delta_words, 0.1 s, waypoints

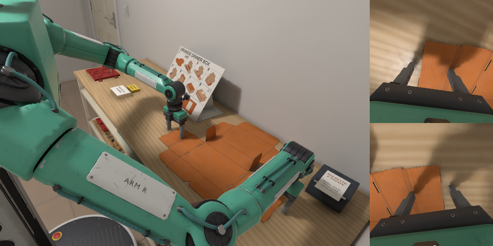R 326 632 469, -4 100 4, 68 6 -73, 80. L -17 634 839, 3 100 -4, 69 -5 -73, 79. Base. Camera 1474, 3 57 82, 100 -5 0

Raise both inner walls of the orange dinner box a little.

R down 5 tipaway 0 L left 1 down 5 near 1 tipaway 0 B500500500
